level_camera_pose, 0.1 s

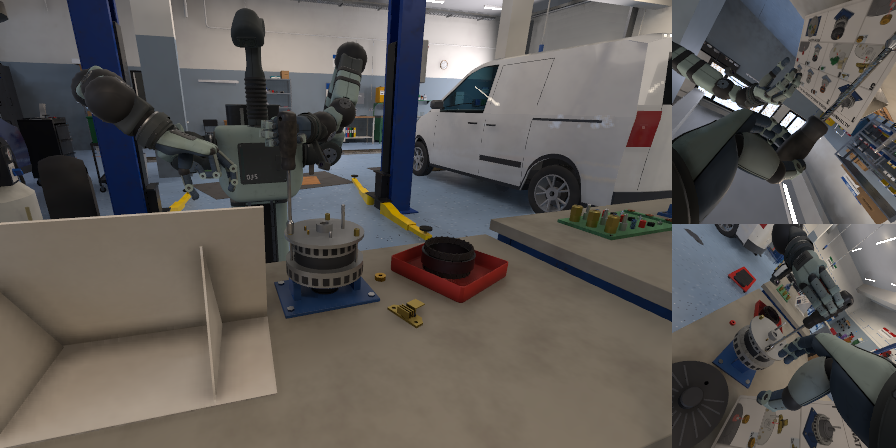R -224 142 602, 21 98 4, 96 -22 20, 53, tips 13 7 104, 20 72 105, 6 72 106, -8 34 55. L -90 56 630, 21 0 -98, 98 1 21, 28, tips 13 -17 104, 18 -57 105, 4 -58 105, -10 -58 102. Base. Camera 384, 0 33 95, 100 -1 0
R444536400521598504596478520053t500500500i500500500m500500500r500500500 L477514408521500402598501521028t500500500i500500500m500500500r500500500 B500500500

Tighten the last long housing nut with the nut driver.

R444536400521598504596478519053r500500499 L477514408521500402598501521010t506454475i499525489m500514495r500508498
